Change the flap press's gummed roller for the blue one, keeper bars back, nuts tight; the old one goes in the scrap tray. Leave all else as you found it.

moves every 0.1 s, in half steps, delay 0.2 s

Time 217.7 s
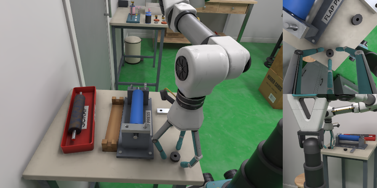C537 R528613327500600500600500508048t500469700i527515700m474515700e528524417

hold
hold
Rt500504500i497498500m503498500
Rt500506500i495497500m505497500
Rt500506500i495497500
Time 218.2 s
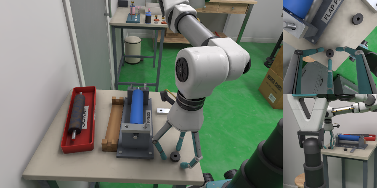C537 R528613327500600500600500508048t500469700i527515700m474515700e529524416

Rt500506500i495497500m505497500
Rt500506500i495497500m505497500
Rt500506500i495497500m505497500
Rt500506500i495497500m505497500
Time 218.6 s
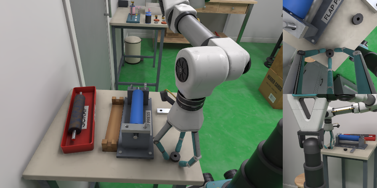C537 R528613327500600500600500508033t500477700i520512700m480511700e529524416

Rt500506500i495497500m505497500
Rt500505498i493496498m506497498
Rt500512495i483490493m516491493
Rt500520492i474485488m525485488
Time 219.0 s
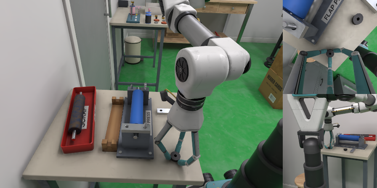C537 R528613327500600500600500508025t500482701i517510701m483510700e529524416

Rt500521492i473484487m526485488
Rm525486489
Rt500519493
R502494499i474484488
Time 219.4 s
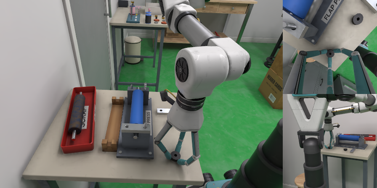C537 R528613327500600500600500508022t500484699i516510700m485508699e529524417

R502478499500498500500
R502454499500492500500
R502422499500474500500
R502396499500452500500
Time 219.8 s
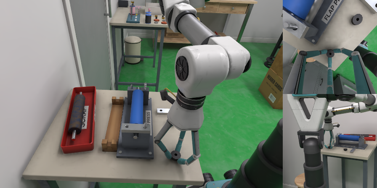C537 R528612327500600500600500508022t500484699i516510700m485508699e528524417

R497374500500428500500
R490364503500412500500m526487489
R466384515500406500500
R438414525503406500500e498426530
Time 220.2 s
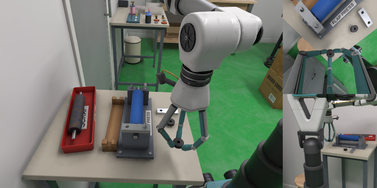C537 R528595327500600500594500535022t500484698i516510700m485509699e526515418

R415452536503414500500e505452535
R407478538502424499500e507468531
R414496534500438500500
R430504529500450500500
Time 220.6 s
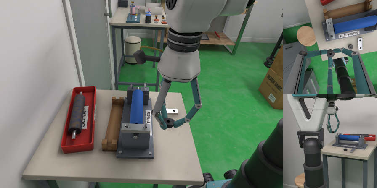C537 R518582331500600500564500577022t500484698i517510700m486509699e525502421

R456512518501462502500
R476516509501472502500
Rt500518494i472484487
R499506498
